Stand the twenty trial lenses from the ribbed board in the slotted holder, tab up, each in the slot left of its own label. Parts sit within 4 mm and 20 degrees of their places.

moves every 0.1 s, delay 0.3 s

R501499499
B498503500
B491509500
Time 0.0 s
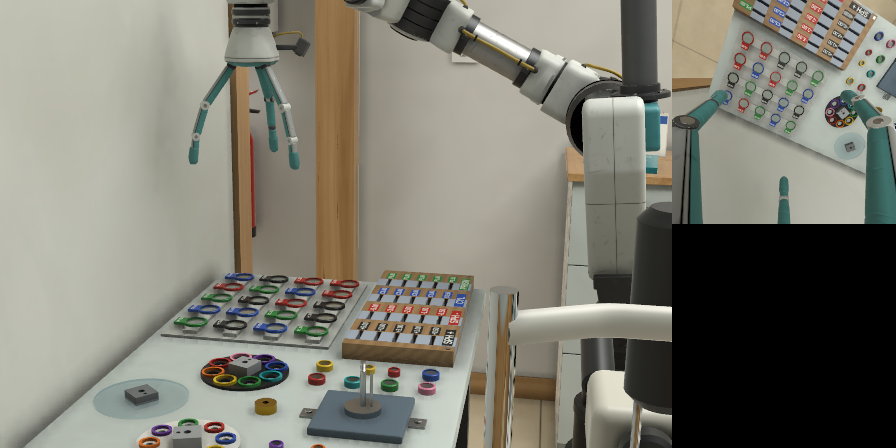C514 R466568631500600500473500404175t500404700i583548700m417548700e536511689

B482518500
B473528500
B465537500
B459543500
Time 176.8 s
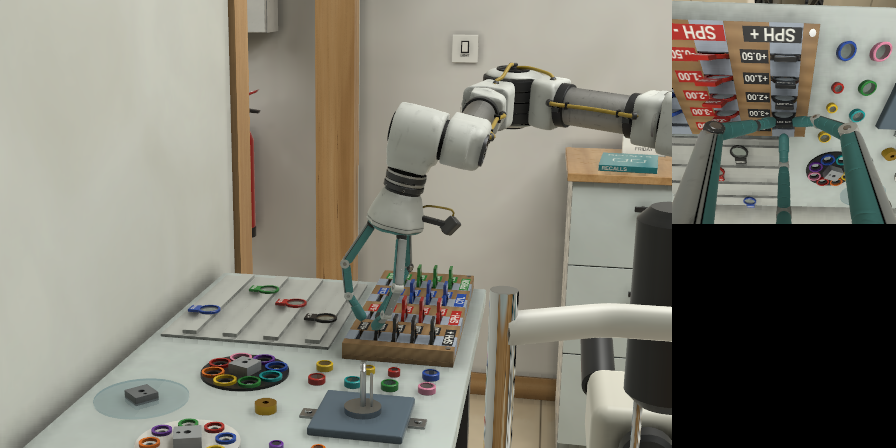C514 R513625595479598505436490424023t500480699i517510700m487507698e576549670

Rt500499500i502501500m496502500
Rm496503501
R498496499
R493491500t500499500m498502501
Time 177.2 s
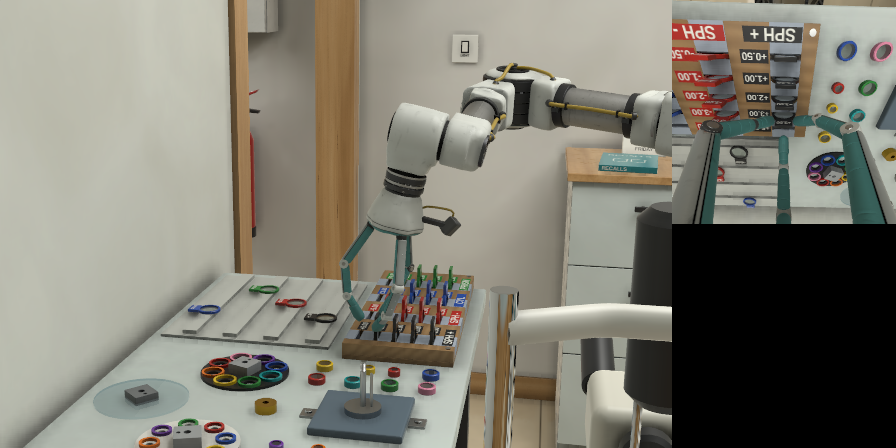C514 R513625595479598505436490424030t500477699i519512700m484509698e576549670

R486487503
R478485507500500501500e500492499
R470489512500500503500
R461494519501500505500
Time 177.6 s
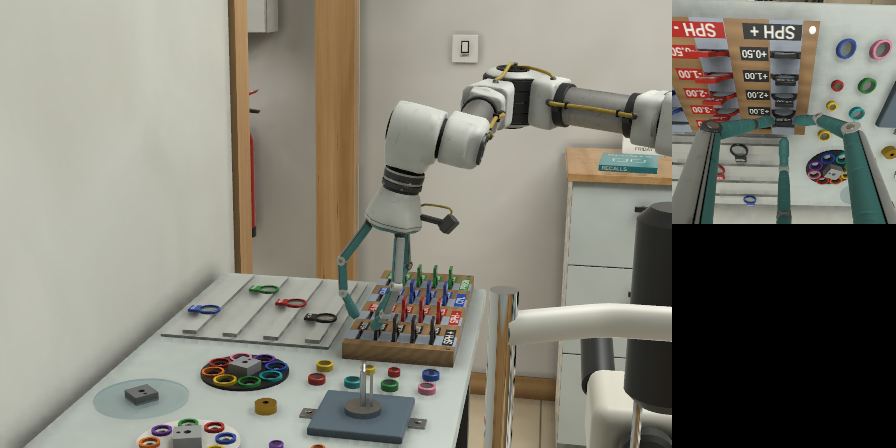C514 R511623596479598505436490424033t500476699i520512700m481511699e575548669

R453500525501500506500
R448503530501501507500
R445504532501501508500e497507497
R445505532502501508500
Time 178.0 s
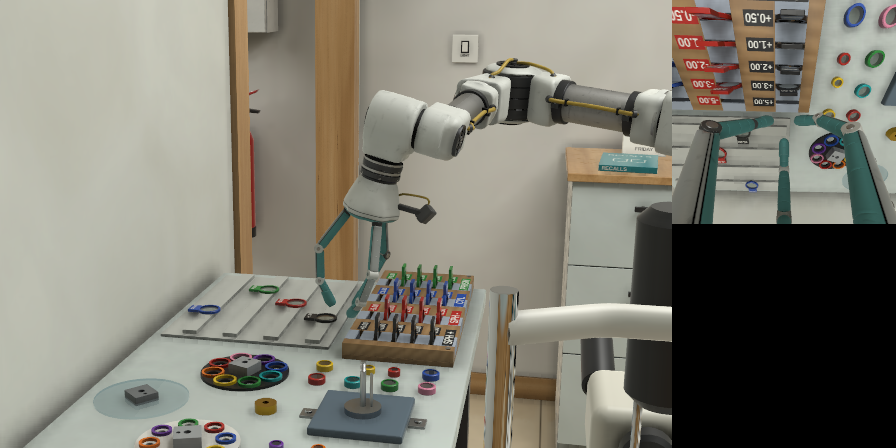C514 R499620601475597505437488424034t500476699i520512700m480511699e575547668

R444504532502501508500
R445505531502500508500
R444505532502501508500
R445505532502501509500
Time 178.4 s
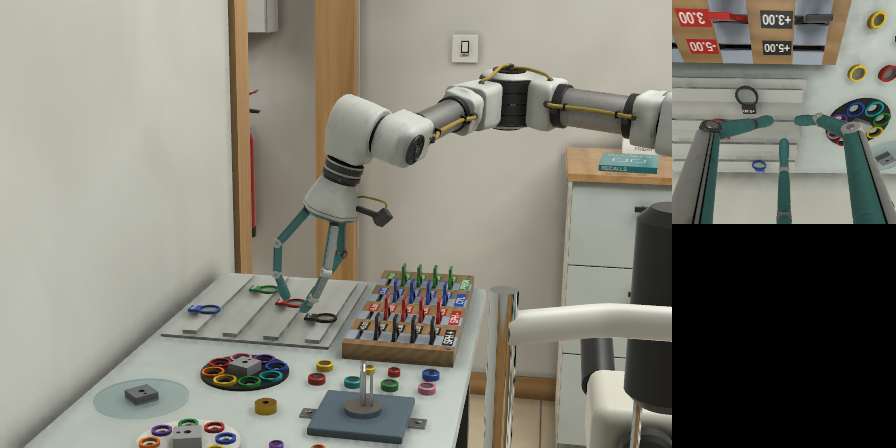C514 R480622611468595506437484424034t500476699i520512700m480511699e573550667

R445504532502501509500e489511484
R445504531502501509500e487510480
R447505530502500508500e485510476
R451504528502500507500
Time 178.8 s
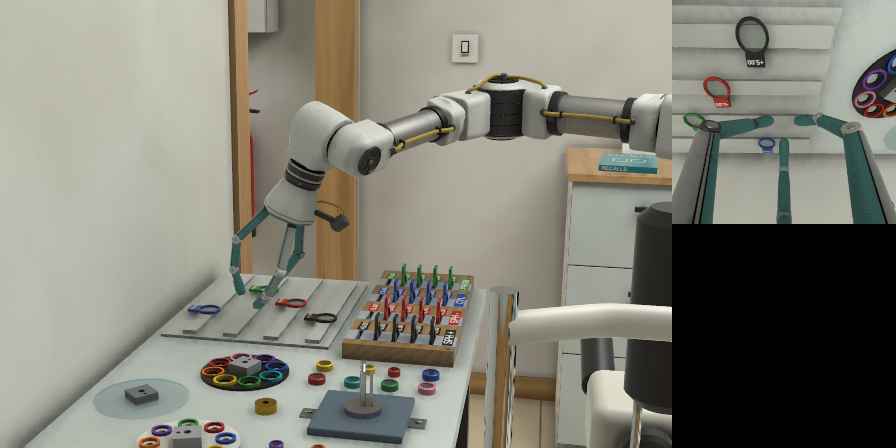C514 R461624622460591508438480424034t500476699i520512700m480511699e570554662

R459503524501500506500
R469501518501501505500
R480500511501501504500
hold
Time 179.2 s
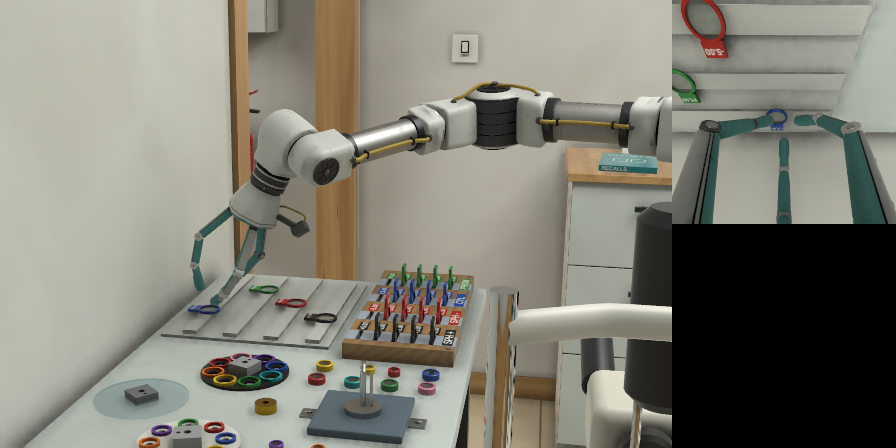C514 R444626631454588510439476424034t500476699i520512700m480511699e566556654

R497499501
hold
hold
hold
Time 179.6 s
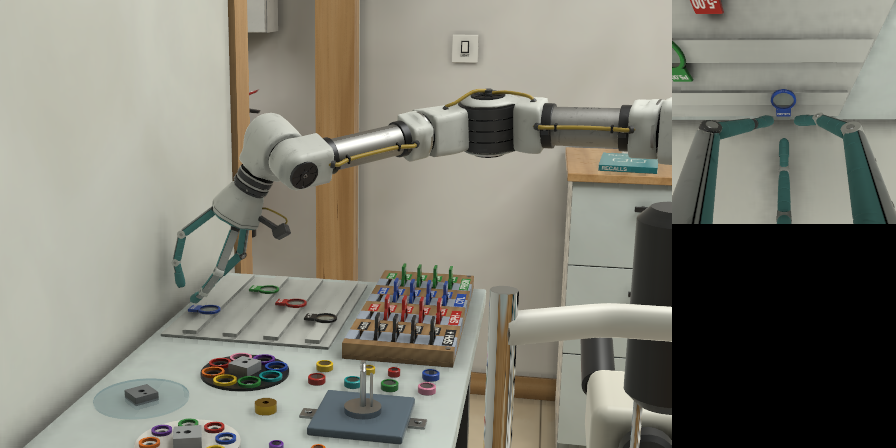C514 R439626634451587510439475425034t500476699i520512700m480511699e564558651

R499506499
R497514499
R496519499
R497518500
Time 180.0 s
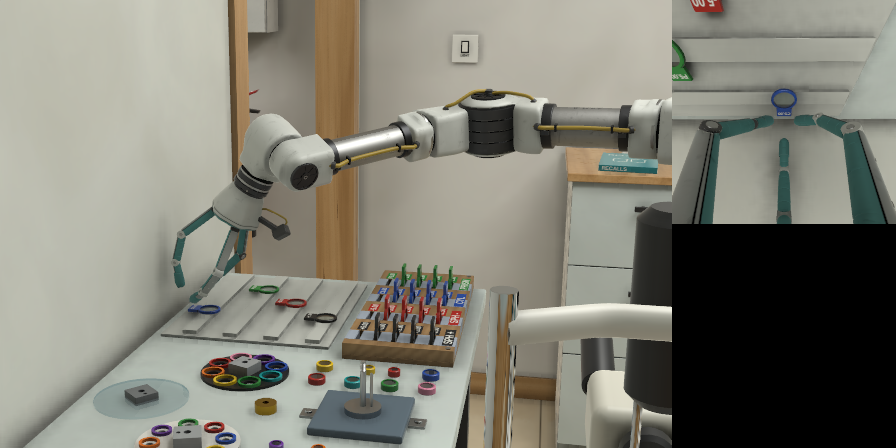C514 R439626635451587511439475425034t500476699i520512700m480511699e564558651

R500512499
R501505499
hold
Rt500502500i497498500m502499500
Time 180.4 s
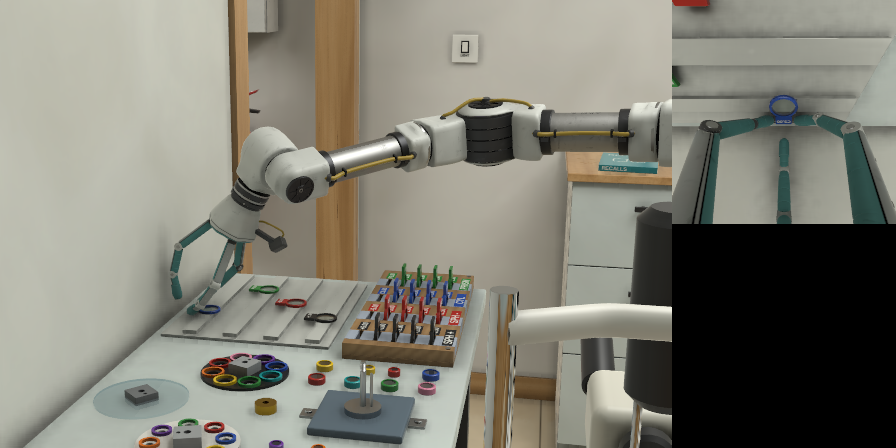C514 R437632635451587511439475424034t500476699i520512700m480511699e563562648

Rt500504500i496497500m503498500
Ri496497500m503498500
Rt500504501i497498500m503498501
Rt500501500i497498499m502499500
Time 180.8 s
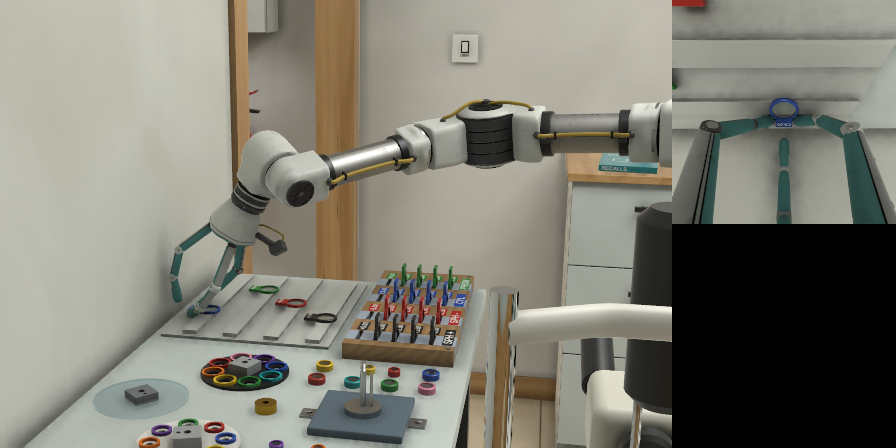C514 R437633635451587511439475425029t500479699i518510700m482511699e563562648

Rt500503499i494496498m504498499
R501498499t500505498i492494497m505497498
R503492499501499502500i494495498
R506485499501499505500i495494498
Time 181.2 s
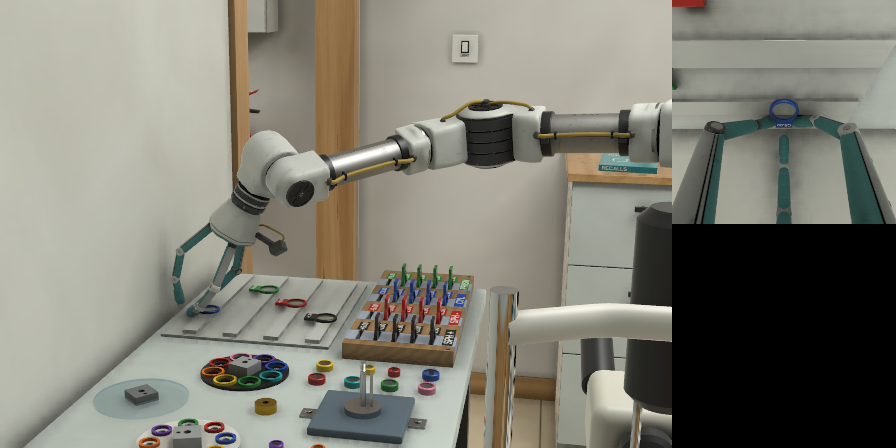C514 R437633635451587511439475424024t500480699i516510700m485509699e563562648

R515480501502500508500i496493499e517491534
R526481504502500510500
R542485506502500511500
R556490508502500510500
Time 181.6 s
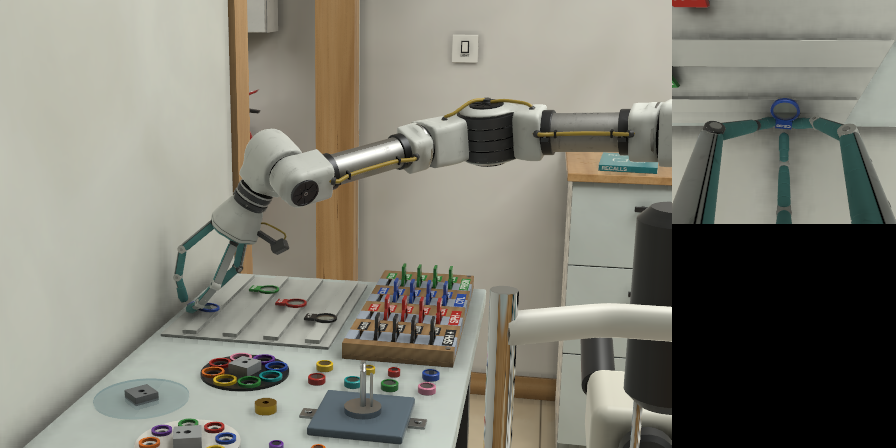C514 R438630635448584511441473424020t500481699i514510699m489506698e565561653

R565493509502500509500
R568496510501500508500e552504556
R568498510501499507500
R567499510501499506500
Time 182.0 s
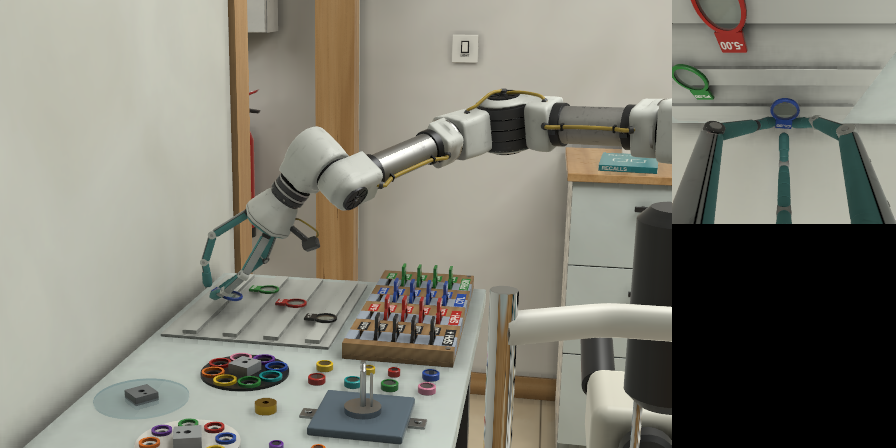C514 R453625638438577514444469423020t500481699i514510700m489506698e578560673

R567499510501500506500
R567499510501500506500
R565500509502500506500e553509532
R560501508502500507500e551509527
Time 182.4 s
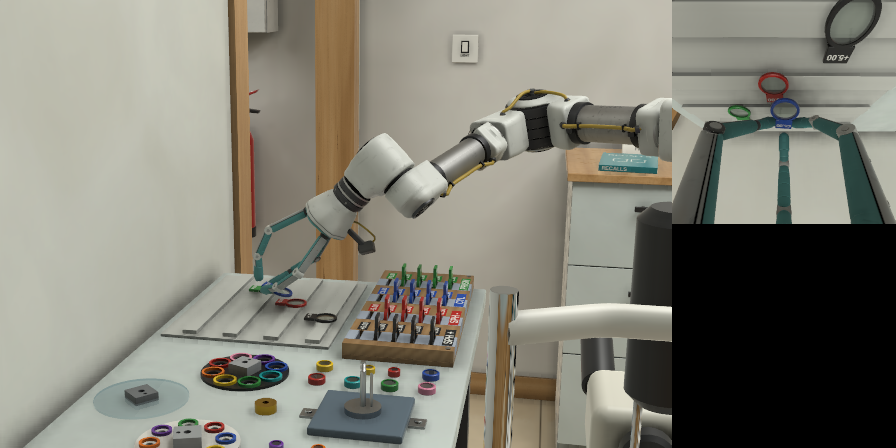C514 R474625642432572514447465423020t500481699i514510700m489506698e595562688

R551506503502500507500e542511520
R540511499501500507500
R528514496501500505500
R519512496
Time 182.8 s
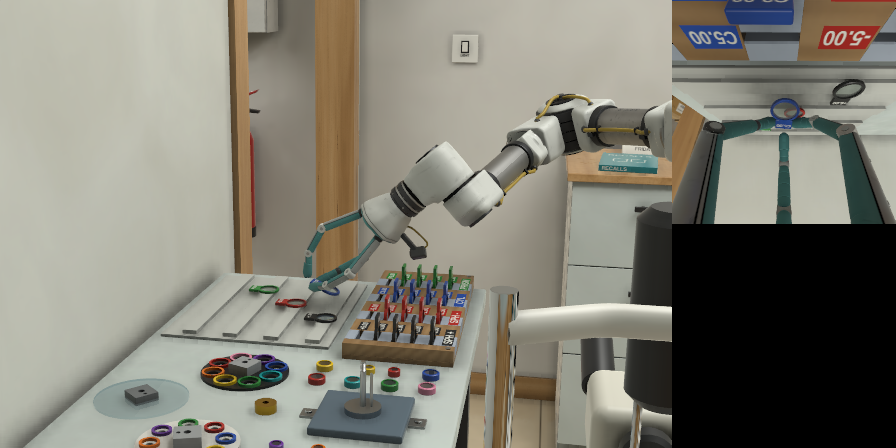C514 R493625646427566516450463422020t500481699i514510700m489506698e611565698

R513504496
R510497497
R509491497500500497500
R507488497499500493500
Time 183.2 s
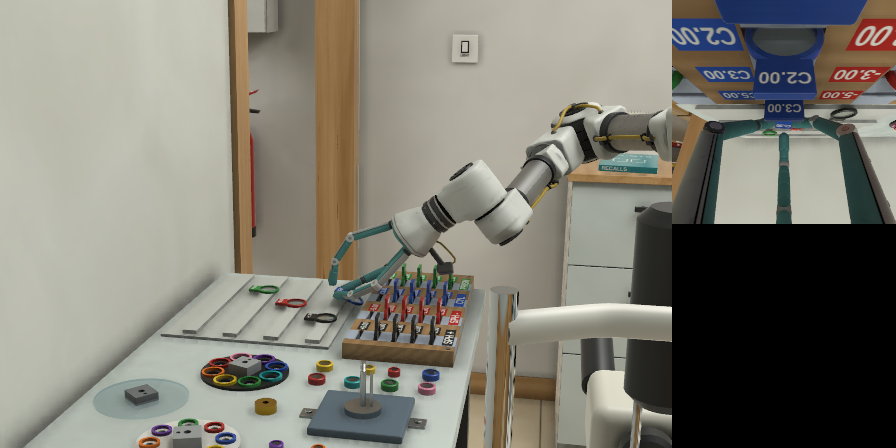C514 R501629645424563516451461422020t500481699i514510700m489506698e616569700

R507486497497500488500
R507485497496500483500
R508484497495500479500
R508485497495500477500e486466495
